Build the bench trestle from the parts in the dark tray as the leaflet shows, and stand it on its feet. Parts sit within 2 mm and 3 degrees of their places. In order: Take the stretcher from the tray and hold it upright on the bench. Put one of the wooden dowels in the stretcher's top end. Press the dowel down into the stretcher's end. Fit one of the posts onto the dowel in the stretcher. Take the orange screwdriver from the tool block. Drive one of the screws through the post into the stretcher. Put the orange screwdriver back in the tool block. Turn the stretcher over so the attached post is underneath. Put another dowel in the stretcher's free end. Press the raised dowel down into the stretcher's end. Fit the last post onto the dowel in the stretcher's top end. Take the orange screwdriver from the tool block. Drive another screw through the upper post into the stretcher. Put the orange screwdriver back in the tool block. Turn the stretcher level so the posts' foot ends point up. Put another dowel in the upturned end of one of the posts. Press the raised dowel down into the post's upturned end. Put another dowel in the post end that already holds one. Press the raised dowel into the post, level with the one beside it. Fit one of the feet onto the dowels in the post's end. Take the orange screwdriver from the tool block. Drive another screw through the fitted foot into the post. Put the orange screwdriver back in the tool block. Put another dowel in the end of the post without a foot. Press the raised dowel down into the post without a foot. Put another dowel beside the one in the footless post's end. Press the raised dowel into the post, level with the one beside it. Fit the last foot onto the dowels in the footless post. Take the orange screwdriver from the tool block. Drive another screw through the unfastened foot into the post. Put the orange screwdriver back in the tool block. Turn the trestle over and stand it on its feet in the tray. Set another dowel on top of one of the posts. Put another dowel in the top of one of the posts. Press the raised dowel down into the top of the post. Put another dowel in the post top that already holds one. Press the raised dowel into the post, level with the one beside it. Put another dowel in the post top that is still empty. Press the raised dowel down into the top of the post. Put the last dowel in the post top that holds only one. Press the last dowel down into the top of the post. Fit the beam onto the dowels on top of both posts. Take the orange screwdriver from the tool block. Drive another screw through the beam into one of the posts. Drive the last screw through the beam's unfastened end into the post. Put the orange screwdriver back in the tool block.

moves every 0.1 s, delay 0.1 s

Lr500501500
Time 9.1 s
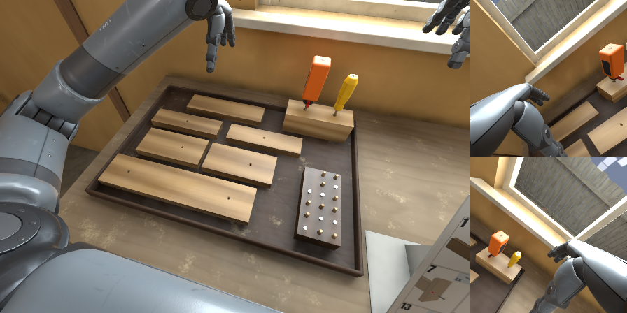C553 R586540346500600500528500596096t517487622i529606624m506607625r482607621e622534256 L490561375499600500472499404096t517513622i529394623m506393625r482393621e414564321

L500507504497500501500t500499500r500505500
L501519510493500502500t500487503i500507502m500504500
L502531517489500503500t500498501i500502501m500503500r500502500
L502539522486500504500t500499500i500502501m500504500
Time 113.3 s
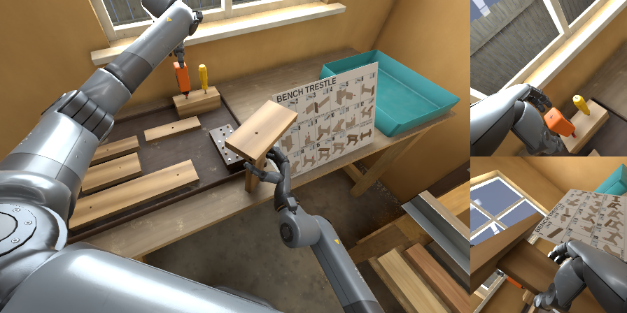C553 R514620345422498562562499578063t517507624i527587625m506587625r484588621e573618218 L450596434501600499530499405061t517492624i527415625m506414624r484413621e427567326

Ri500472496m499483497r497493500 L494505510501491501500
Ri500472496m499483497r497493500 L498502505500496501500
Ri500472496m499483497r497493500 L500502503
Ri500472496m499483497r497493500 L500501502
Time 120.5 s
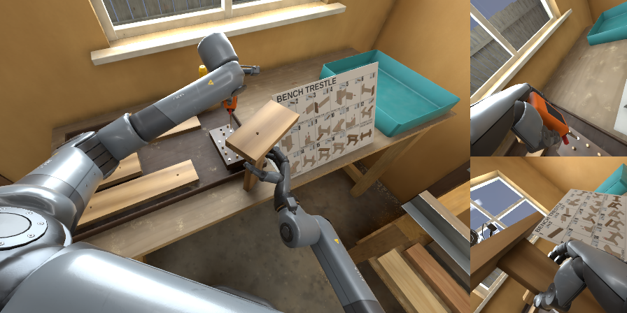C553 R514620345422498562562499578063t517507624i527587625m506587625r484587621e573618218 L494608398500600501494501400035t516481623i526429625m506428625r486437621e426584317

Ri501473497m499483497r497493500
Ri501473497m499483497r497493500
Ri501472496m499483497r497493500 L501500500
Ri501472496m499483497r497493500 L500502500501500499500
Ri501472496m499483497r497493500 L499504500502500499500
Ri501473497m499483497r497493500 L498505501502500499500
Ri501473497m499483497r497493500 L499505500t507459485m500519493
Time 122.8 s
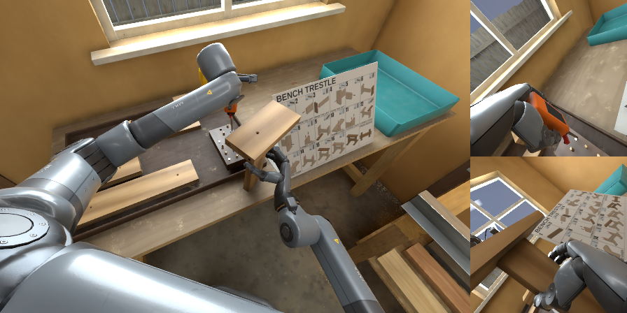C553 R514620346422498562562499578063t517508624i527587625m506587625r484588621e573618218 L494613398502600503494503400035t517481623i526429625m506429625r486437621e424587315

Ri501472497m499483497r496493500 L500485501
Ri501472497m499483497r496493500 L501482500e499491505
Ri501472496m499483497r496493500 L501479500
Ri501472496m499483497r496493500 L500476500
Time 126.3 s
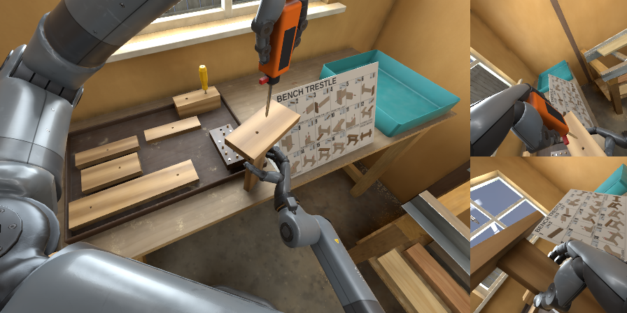C553 R514620345422498562562499578063t517508624i527587625m506587625r484588621e573618218 L517543344503600501427503432035t516481623i526430625m506429625r486437621e423548328

Ri501472496m499483497r496493499 L525499508t506459485m500519492
Ri501472497m499483497r496493499 L525499508
Ri501472497m499483497r496493500 L525499508
Ri501472496m499483497r496493500 L525499507
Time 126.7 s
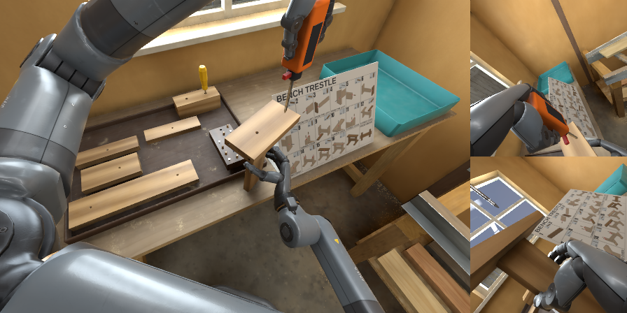C553 R514620345422498562562499578063t517508624i527587625m506587625r484588621e573618218 L528543348503600501427503431035t516481623i526430625m506429625r486437621e432546331

Ri501472496m499483497r496493500 L525499507501499500500
Ri501472496m499483497r496493500 L523502507
Ri501472496m499483497r496493500 L520506507
Ri501472497m499483497r496493500 L514514505
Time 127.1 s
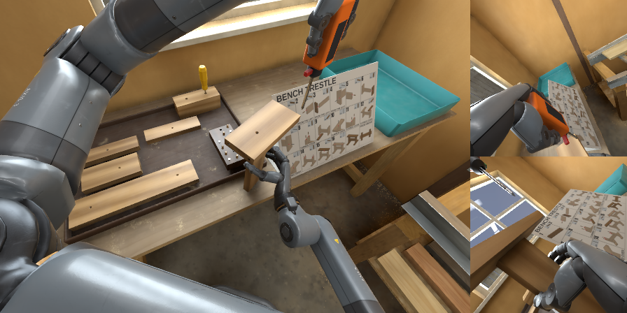C553 R514620345422498562562499578063t517508624i527587625m506587625r484588621e573618218 L537543351502600502428503431035t516481623i526430625m506429625r486437621e441544333

Ri501472497m499483497r496493500 L505523503
Ri501472497m499483497r496493500 L500528501
Ri501472496m499483497r496493500 L499529500
Ri501472496m499483497r496493500 L499530501
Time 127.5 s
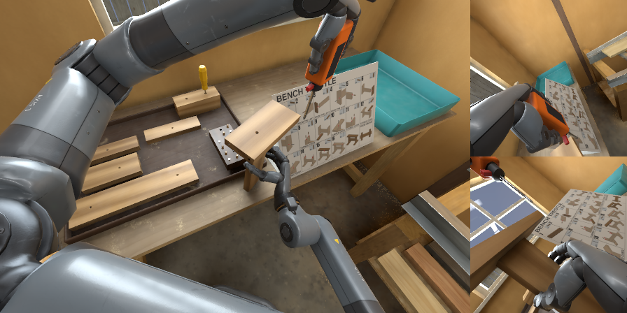C553 R514620345422498562562499578063t517508624i527587625m506587625r484588621e573618218 L541552352503600502428503431035t516481623i526430625m506429625r486437621e442548333

Ri501472496m499483497r496493500 L500530501
Ri501472496m499483497r496493500 L499525502
Ri501472497m499483497r496493500 L497519503
Ri501472497m499483497r496493500 L494511505
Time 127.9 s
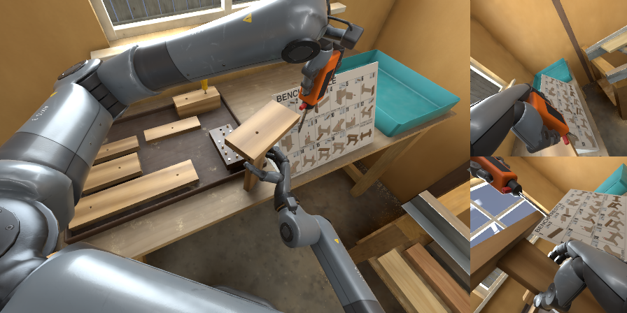C553 R514620345422498562562499578063t517508624i527587625m506587625r484588621e573618218 L540566352503600502428503431035t516481623i526430625m506429625r486437621e439555332

Ri501472496m499483497r496493500 L494505506
Ri501472496m499483497r496493500 L495500506
Ri501472496m499483497r496493500 L497499506
Ri501472496m499483497r496493500 L498499506
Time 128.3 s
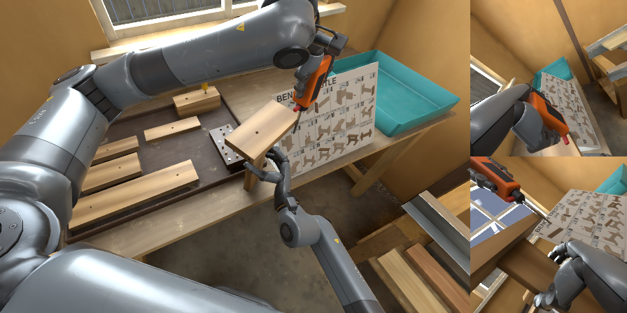C553 R514620345422498562562499578063t517508624i527587625m506587625r484588621e573618218 L538568354503600502428503431035t517481623i526430625m506429625r486437621e436557331

Ri501472496m499483497r496493500 L498499506
Ri501472496m499483497r496493500 L498499505
Ri501472496m499483497r496493500 L498499504
Ri501472496m499483497r496493500
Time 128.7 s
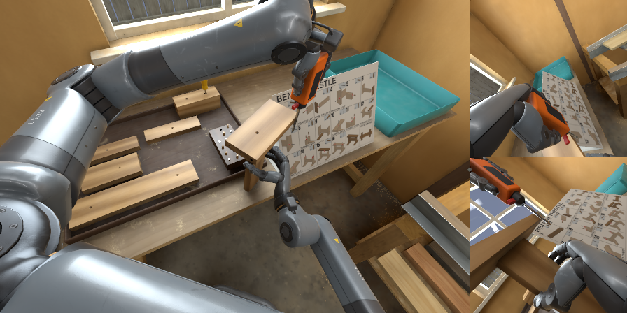C553 R514620346422498562562499578063t517508624i527587625m506587625r484588621e573618218 L537568356503600501428503431035t517481623i526430625m506429625r486437621e435557331

Ri501472496m499483497r496493500
Ri501472496m499483497r496493500
Ri501472496m499483497r496493500
Ri501472496m499483497r496493500 L501499499
Ri501472497m499483497r496493500 L502499495
Ri501472497m499483497r496493500 L503499493
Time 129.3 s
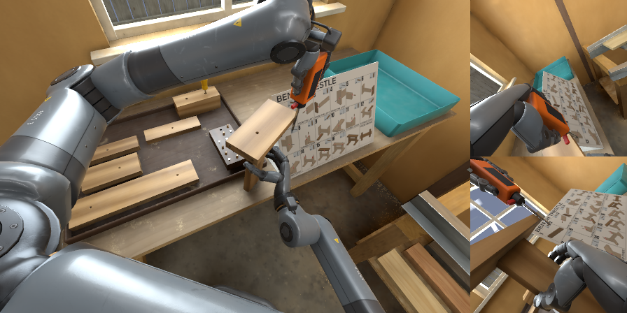C553 R514620346422498562562499578063t517508624i527587625m506587625r484588621e573618218 L537568357503600502428503431035t517481623i526430625m506429625r486437621e435557331

Ri501472496m499483497r496493500 L503499493
Ri501472496m499483497r496493500 L503499496
Ri501472496m499483497r496493500
Ri501472497m499483497r496493500 L500499500
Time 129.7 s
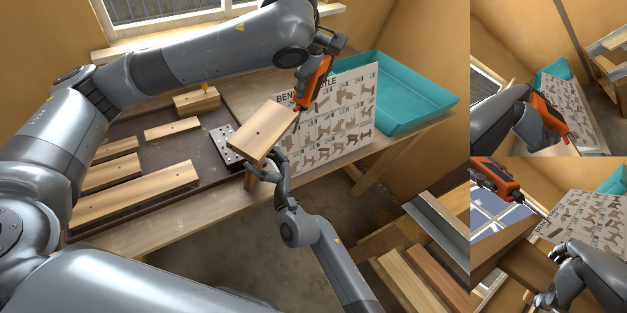C553 R514620345422498562562499578063t517508624i527587625m506587625r484588621e573618218 L538568354503600502428503431035t517481623i526430625m506429625r486437621e436557331

Ri501472497m499483497r496493500
Ri501472496m499483497r496493500
Ri501472496m499483497r496493500
Ri501472496m499483497r496493500
Ri501472497m499483497r496493500
Ri501472497m499483497r496493500
Ri501472496m499483497r496493500 L502499499
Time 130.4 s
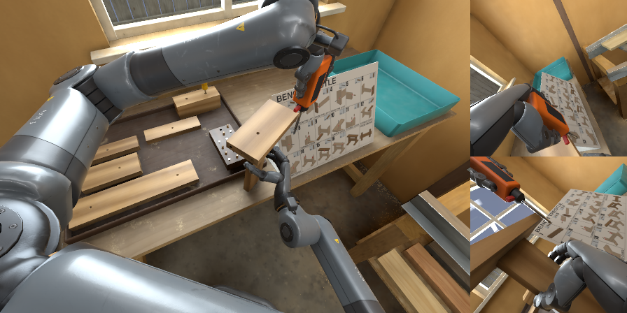C553 R514620345422498562562499578063t517508624i527587625m506587625r484588621e573618218 L538568354503600502428503431035t517481623i526430625m506429625r486437621e436557331

Ri501472496m499483497r496493500 L506499496499499500500
Ri501472496m499483497r496493500 L507492494
Ri501472496m499483497r496493500 L505480496
Ri501473497m499483497r496493500 L502470499
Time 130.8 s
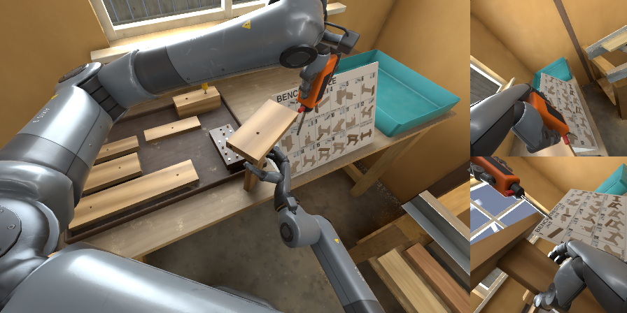C553 R514620345422498562562499578063t517508624i527587625m506587625r484588621e573618218 L540567352503600501429503430035t517481623i526430625m506429625r486437621e438557331

Ri501473497m499483497r496493500 L501467500
Ri501472497m499483497r496493500 L501467500e508480503
Ri501472496m499483497r496493500 L501467500e505480502
Ri501472496m499483497r496493500 L498469501
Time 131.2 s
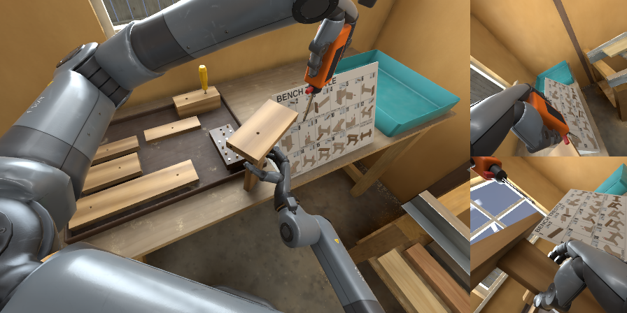C553 R514620345422498562562499578063t517508624i527587625m506587625r484588621e573618218 L541552352503600501429503430035t517481623i526430625m506429625r486437621e442550333

Ri501472496m499483497r496493500 L495473504
Ri501472497m499483497r496493500 L490481509
Ri501472497m499483497r496493500 L483491515
Ri501472497m499483497r496493500 L479497518
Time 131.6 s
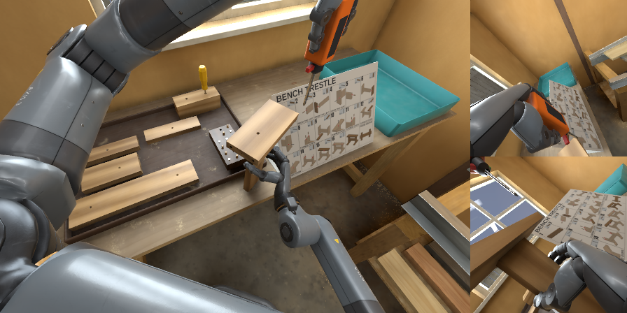C553 R514620345422498562562499578063t517508624i527587625m506587625r484588621e573618218 L537543354503600501429503430035t517481623i526430625m506429625r486437621e442544333

Ri501472496m499483497r496493500 L478499518
Ri501472496m499483497r496493500 L479499518
Ri501472496m499483497r496493500 L480498518
Ri501472496m499483497r496493500 L480498517
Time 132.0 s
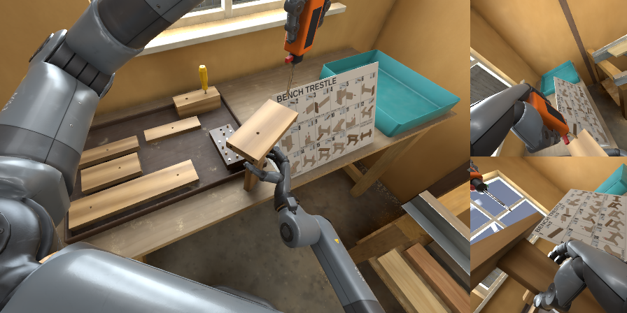C553 R514620345422498562562499578063t517508624i527587625m506587625r484588621e573618218 L529543361503600501429503430035t517481623i526430625m506429625r486437621e436545332

Ri501472497m499483497r496493500 L479498517
Ri501473497m499483497r496493500 L478499518
Ri501473497m499483497r496493500 L478499518t505459486m500520491
Ri501472496m499483497r496493500 L484507514
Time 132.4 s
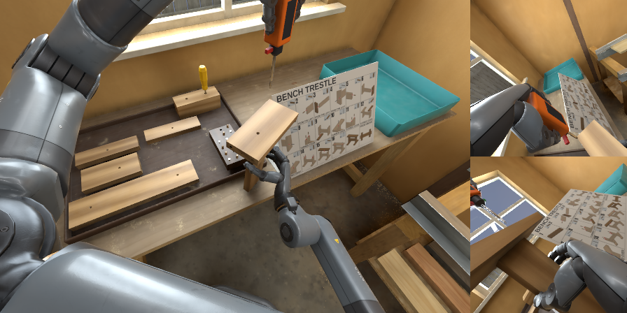C553 R514620345422498562562499578063t517508624i527587625m506587625r484588621e573618218 L520542368503600501429503430035t517481623i526430625m506429625r486437621e430546331

Ri501472496m499483497r496493500 L491519508
Ri501472496m499483497r496493500 L497528503
Ri501472497m499483497r496493500 L499530501
Ri501473497m499483497r496493500 L499531501
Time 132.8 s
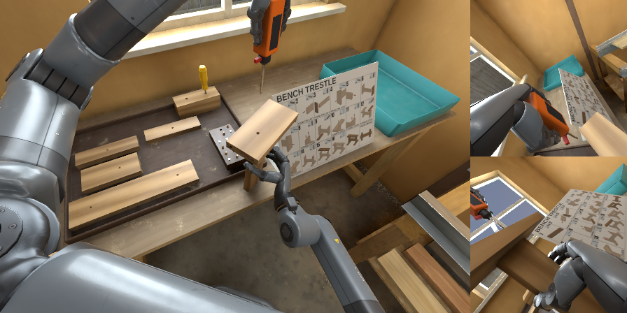C553 R514620345422498562562499578063t517508624i527587625m506587625r484588621e573618218 L515549372503600501429503430035t517481623i526430625m506429625r486437621e425550329

Ri501473496m499483497r496493500 L499532501
Ri501472496m499483497r496493500 L501529500
Ri501472496m499483497r496493500 L503524499e492509495
Ri501473497m499483497r496493500 L505517497
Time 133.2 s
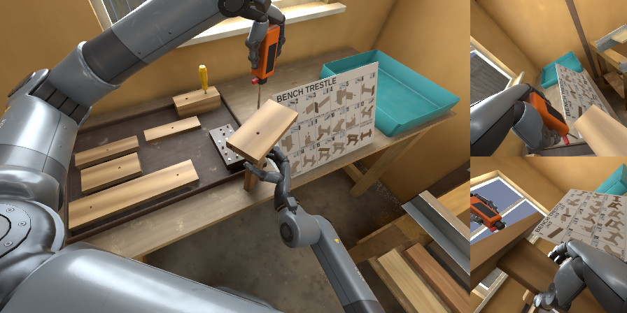C553 R514620345422498562562499578063t517508624i527587625m506587625r484588621e573618218 L515564372503600501429503430035t517481623i526430625m506429625r486437621e422557327

Ri501473497m499483497r496493500 L507507496
Ri501473497m499483497r496493500 L508501495
Ri501472496m499483497r496493500 L507499497
Ri501472496m499483497r496493500 L505499499
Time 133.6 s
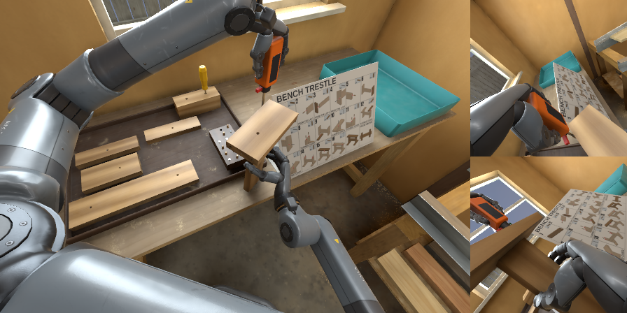C553 R514621345422498562562499578063t517508624i527587625m506587625r484588621e573618218 L518568370503600501429503430035t517481623i526430625m506429625r486437621e422559326

Ri501472497m499483497r496493500 L504499500
Ri501473497m499483497r496493500
Ri501473497m499483497r496493500
Ri501472496m499483497r496493500 L501499500
Ri501472496m499483497r496493500
Ri501472496m499483497r496493500 L499499500
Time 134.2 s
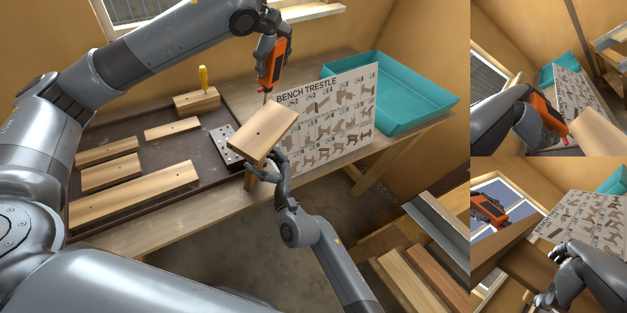C553 R515621345422498562562499578063t517508624i527587625m506587625r484588621e573618218 L519568370502600501429502430035t516481623i526430625m506429625r486437621e423559327

Ri501473497m499483497r496493500 L497499501
Ri501473497m499483497r496493500 L495499502
Ri501473497m499483497r496493500 L495499502
Ri501472497m499483497r496493500
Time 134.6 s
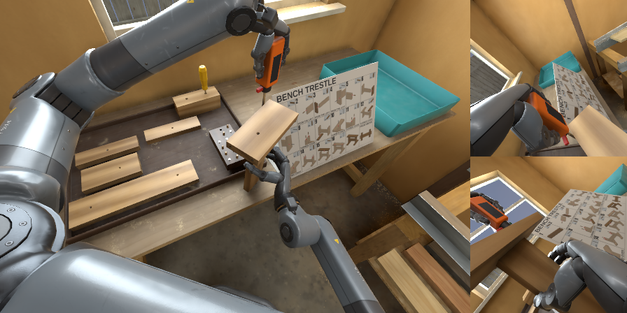C553 R514621345422498562562499578063t517508624i527587625m506587625r484588621e573618218 L518568370503600501429503430035t516481623i526430625m506429625r486437621e422559327

Ri501472496m499483497r496493500 L499499501
Ri501472496m499483497r496493500
Ri501472496m499483497r496493500
Ri501473497m499483497r496493500
Ri501473497m499483497r496493500
Ri501472497m499483497r496493500
Ri501472496m499483497r496493500
Ri501472496m499483497r496493500
Ri501472496m499483497r496493500
Ri501473497m499483497r496493500
Ri501473497m499483497r496493500 L502499500
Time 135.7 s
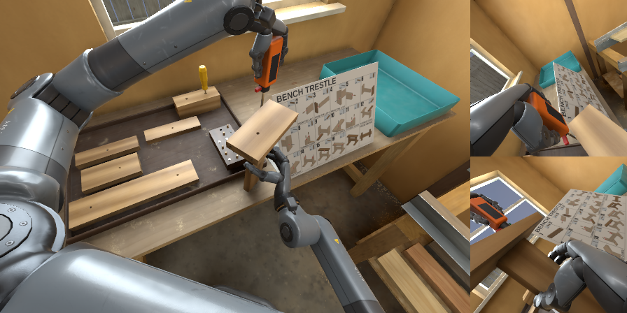C553 R514621345422498562562499578063t517508624i527587625m506587625r484588621e573618218 L517568371503600501429503430035t516481623i526430625m506429625r486437621e421559326

Ri501473497m499483497r496493500 L503499499
Ri501472496m499483497r496493500 L505499499
Ri501472496m499483497r496493500 L505499499501501500500
Ri501472497m499483497r496493500 L504499500t507459485
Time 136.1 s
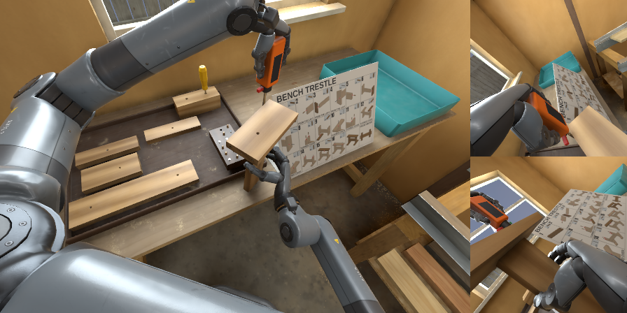C553 R514621345422498562562499578063t517508624i527587625m506587625r484588621e573618218 L518567370503600501429503430035t516481623i526430625m506429625r486437621e422559327

Ri501473497m499483497r495493500 L503500499
Ri501473497m499483497r495493500 L502500500
Ri501472496m499483497r495493500
Ri501472496m499483497r495493500
Ri501472497m499483497r495493500
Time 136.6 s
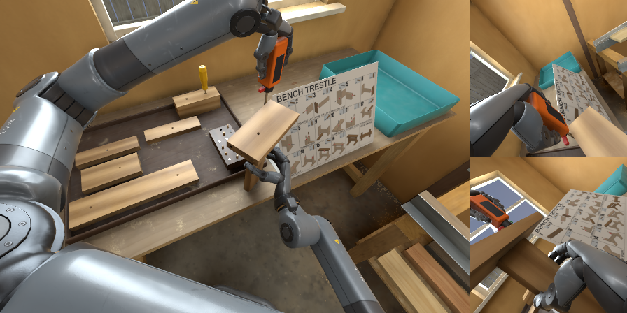C553 R515621345422498562562499578063t517508624i527587625m506587625r484588621e573618218 L519568370502600502428503431035t516482623i526430625m506429625r486437621e423559327

Ri501473497m499483497r495493500 L498499501
Ri501473497m499483497r495493500 L495499501
Ri501472496m499483497r495493500 L494499502
Ri501472496m499483497r495493500 L495499502
Ri501472497m499483497r495493500
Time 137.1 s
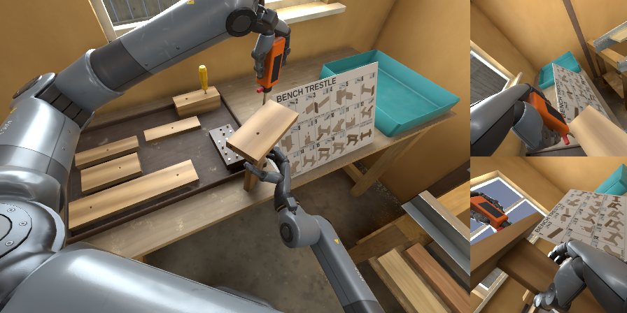C553 R514621345422498562562499578063t517508624i527587625m506587625r484588621e573618218 L518568370503600502428503431035t517482623i526430625m506429625r486437621e422559326

Ri501473497m499483497r495493500
Ri501473497m499483497r495493500
Ri501472496m499483497r495493500
Ri501472496m499483497r495493500
Ri501472496m499483497r495493500
Ri501473497m499483497r495493500
Rt505548487i501473497m499483497r495493500
Ri501473497m499483497r495493500 L500499501
Ri501472497m499483497r495493500 L496499503
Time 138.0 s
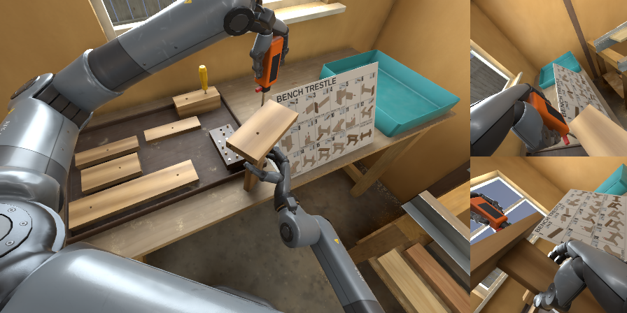C553 R514621345422498562562499578063t517508624i527587625m506587625r484588621e573618218 L517568371503600502428503431035t517482623i526430625m506429625r486437621e421559326

Rt504548487i501472497m499483497r495493500 L493497505
Ri501472496m499483497r495493500 L494488504
Ri501472496m499483497r495493500 L497478503
Ri501472496m499483497r495493500 L500471501
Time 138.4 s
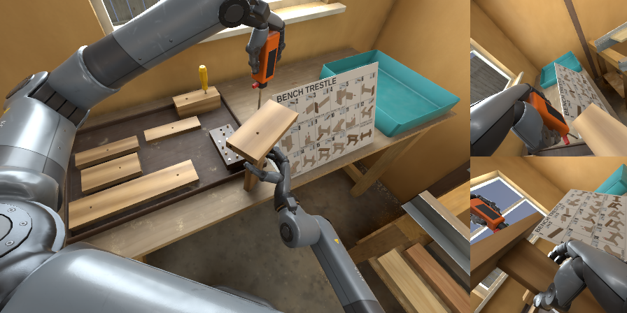C553 R514621345422498562562499578063t517508624i527587625m506587625r484588621e573618218 L515564372503600502428503431035t517482623i526430625m506429625r486437621e421558326

Ri501472497m499483497r495493500 L502470500
Ri501473497m499483497r495493500 L501470499
Ri501473497m499483497r495493500 L501470499
Ri501472496m499483497r495493500 L501469499
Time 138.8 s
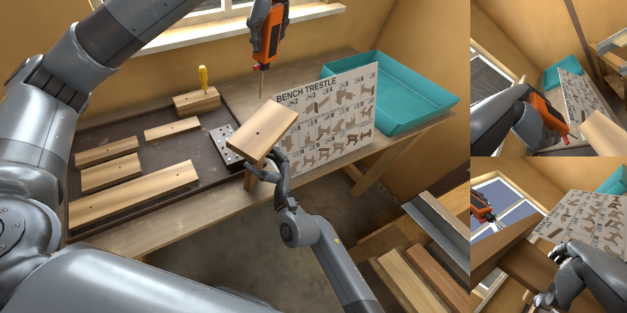C553 R514621345422498562562499578063t517508624i527587625m506587625r484588621e573618218 L515552372503600502428503431035t517482623i526430625m506429625r486437621e423552328

Ri501472496m499483497r495493500 L501472498
Ri501472496m499483497r495493500 L499482490
Ri501473497m499483497r495493500 L498492481
Ri501473497m499483497r495494500 L496498476
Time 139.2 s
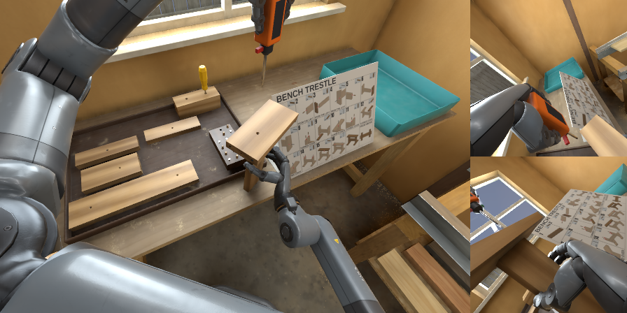C553 R514621345422498562562499578063t517507624i527587625m506587625r484587621e573618218 L515542369503600502428503431035t517482623i526430625m506429625r486437621e426547330

Ri501473497m499483497r495494500 L496500475500501500500
Ri501472496m499483497r495493500 L497501475
Ri501472496m499483497r495493500 L497501476
Ri501472497m499483497r495493500 L497501476
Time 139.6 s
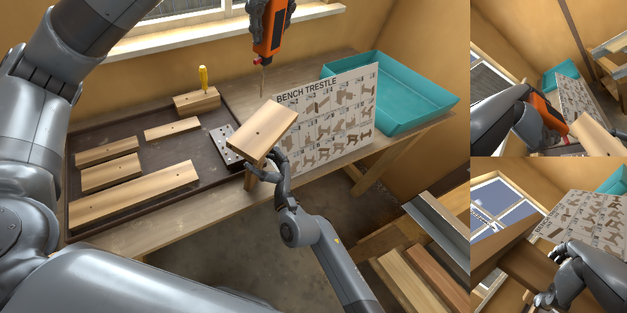C553 R514621345422498562562499578063t517508624i527587625m506587625r484588621e573618218 L514543358503600502427504431035t517482623i526430625m506429625r486437621e423548328

Ri501473497m499483497r495494500 L497501476499501500500
Ri501473497m499483497r495494500 L497501476
Ri501472496m499483497r495493500 L497500477
Ri501472496m499483497r495493500 L498500482
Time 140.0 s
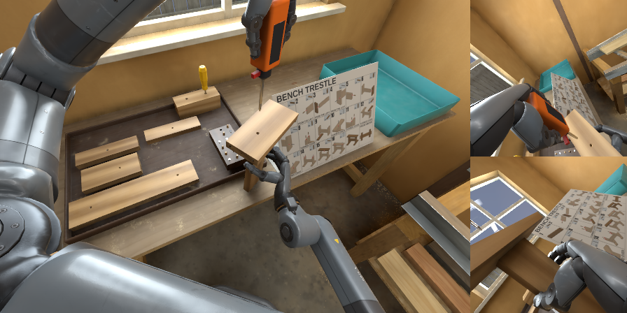C553 R514621345422498562562499578063t517508624i527587625m506587625r484588621e573618218 L512543347503600502427504432035t517482623i526430625m506429625r486437621e420549327

Ri501472496m499483497r495493500 L499500489
Ri501472497m499483497r495493500 L500499495t505459486
Ri501473497m499483497r495494500 L500499498e496498499
Ri501473497m499483497r495494500
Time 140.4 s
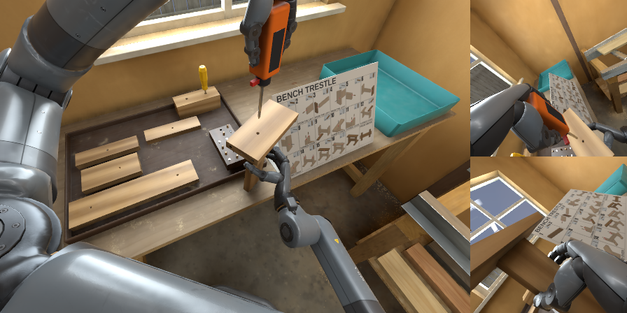C553 R514621345422498562562499578063t517508624i527587625m506587625r484588621e573618218 L512543343503600502427503432035t517482623i526430625m506429625r486437621e418549326

Ri501472496m499483497r495493500
Ri501472496m499483497r495493500
Ri501472496m499483497r495493500
Ri501473497m499483497r495494500
Ri501473497m499483497r495494500
Ri501473497m499483497r495493500 L500500503
Ri501472496m499483497r495493500 L496503515
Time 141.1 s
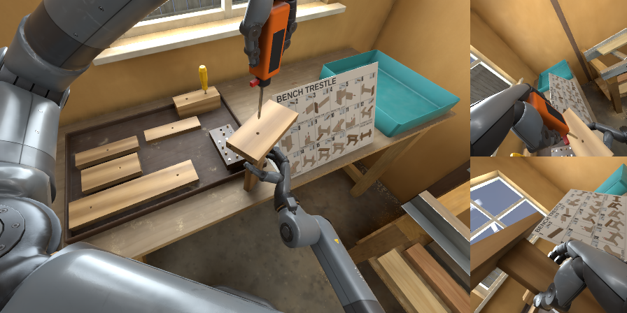C553 R514621345422498562562499578063t517508624i527587625m506587625r484588621e573618218 L512544343503600502427503432035t517482623i526430625m506429625r486437621e418548326

Ri501472496m499483497r495493500 L491507530500499500500
Ri501472497m499483497r495494500 L487513543500497500500
Ri501473497m499483497r495494500 L485521549500497500500
Ri501473497m499483497r495493500 L485530549500497500500
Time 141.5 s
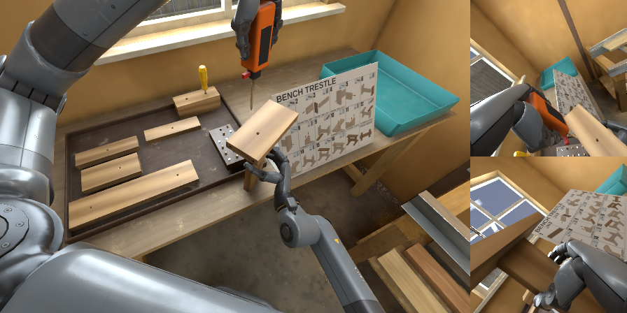C553 R514621345422498562562499578063t517508624i527587625m506587625r484588621e573618218 L507548357503600501429503430035t517482623i526430625m506429625r486437621e416551325

Ri501472496m499483497r495493500 L486538544500497500500
Ri501472496m499483497r495493500 L488543538500497500500
Ri501472496m499483497r495494500 L490546535501497500500
Ri501473497m499483497r495494500 L491549533501497500500
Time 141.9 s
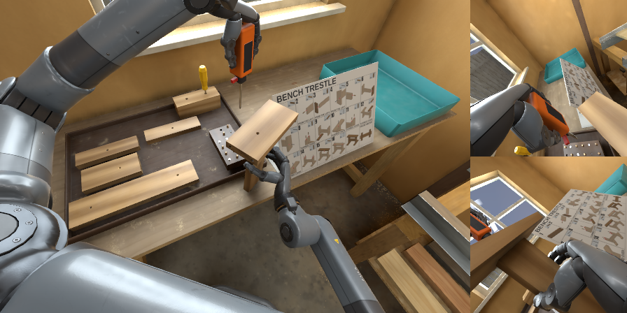C553 R514621345422498562562499578063t517508624i527587625m506587625r484588621e573618218 L502565375503600501432502427035t517482623i526430625m506429625r486437621e412558322

Ri501473497m499483497r495494500 L491550530500497500500
Ri501473497m499483497r495493500 L492552528500497500500
Ri501473497m499483497r495493500 L493553526501497500500
Ri501472496m499483497r495493500 L493552526501497500500
